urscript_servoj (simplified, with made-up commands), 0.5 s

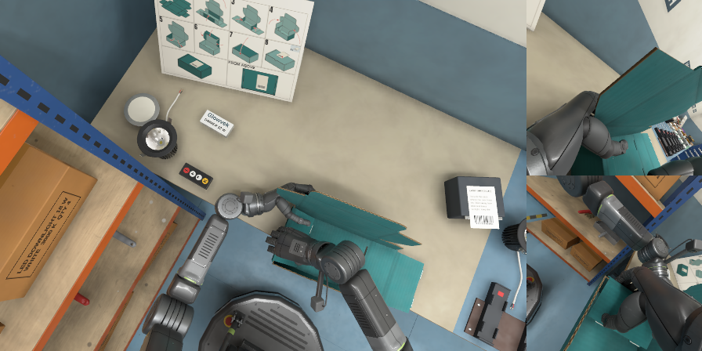R joints 50 0 -60 75 65 -73 -41, 408 145 813, -1 0 -100, -14 99 0, 52, tips 15 15 124, 21 83 125, 4 83 125, -12 83 122, -28 86 109. L joints 20 18 -4 73 96 -56 9, 535 138 841, -3 -99 -12, -99 2 14, 55, tips 15 -12 124, 21 -82 126, 4 -82 125, -12 -82 122, -28 -85 109. Torso joints 299. Base. Camera 367 205 1762, 20 10 -97, 48 -88 1
right: servoj([0.8703, 0.0009, -1.0432, 1.3168, 1.1279, -1.2655, -0.7133])
right: rq_move(116)
right: set_thumb([0.015, 0.015, 0.124])
right: set_index([0.021, 0.083, 0.125])
right: set_middle([0.004, 0.083, 0.125])
right: set_ring([-0.012, 0.083, 0.122])
right: set_little([-0.028, 0.086, 0.109])
left: servoj([0.3405, 0.3099, -0.0782, 1.2716, 1.6685, -0.9830, 0.1570])
left: rq_move(108)
left: set_thumb([0.015, -0.012, 0.124])
left: set_index([0.021, -0.082, 0.126])
left: set_middle([0.004, -0.082, 0.125])
left: set_ring([-0.012, -0.082, 0.122])
left: set_little([-0.028, -0.085, 0.109])
set_torso([0.299])
set_base([0.000, 0.000, 0.0000])

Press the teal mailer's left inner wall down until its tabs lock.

right: servoj([0.8532, -0.0102, -1.0526, 1.2765, 1.1203, -1.2359, -0.7431])
right: rq_move(168)
right: set_thumb([0.016, 0.024, 0.123])
right: set_index([0.021, 0.079, 0.125])
right: set_middle([0.004, 0.081, 0.125])
right: set_ring([-0.012, 0.079, 0.121])
right: set_little([-0.028, 0.079, 0.109])
left: servoj([0.2675, 0.3379, -0.0818, 1.3745, 1.6574, -0.9103, 0.2057])
left: rq_move(103)
left: set_thumb([0.015, -0.011, 0.124])
left: set_middle([0.004, -0.083, 0.125])
left: set_ring([-0.012, -0.083, 0.122])
left: set_little([-0.028, -0.086, 0.109])
set_torso([0.300])
set_base([0.000, 0.000, 0.0001])
